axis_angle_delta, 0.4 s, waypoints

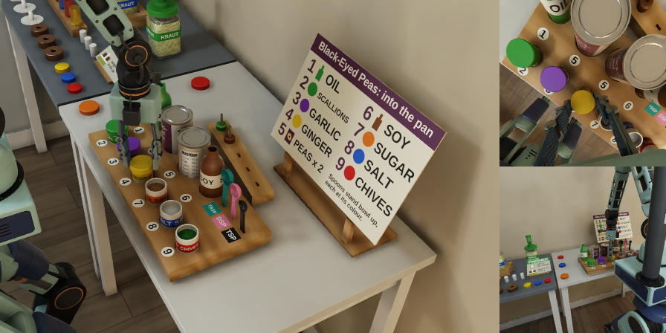R 354 33 87, 0 0 -100, 82 -57 0, 52. Base. Camera 21 -940 951, 41 64 -65, 86 -50 5

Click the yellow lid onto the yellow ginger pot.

position: 0.0 0.0 -0.2; gripper: 6.8
base: 0.0 0.0 0.0
